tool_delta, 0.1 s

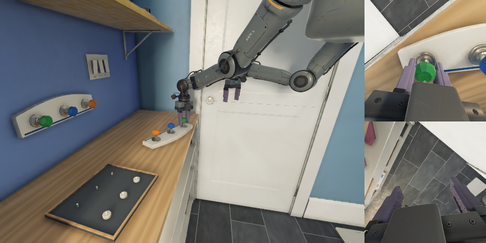R 314 247 1074, 0 100 0, 83 0 56, 94. L 15 353 944, 0 100 0, -83 0 -55, 37. Base. Camera 405, 1 35 94, 100 -2 0

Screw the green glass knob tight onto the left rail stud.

L500501500500500511491 B500500500
